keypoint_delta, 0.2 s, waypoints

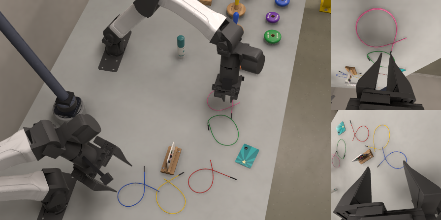R -162 1143 582, 55 84 2, -51 35 -78, 75. L 148 1233 894, -5 92 -38, 97 -4 -22, 18. Camera 1278, -3 82 57, 100 4 0

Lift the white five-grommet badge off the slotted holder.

R500500500 L501504497500499500500499500
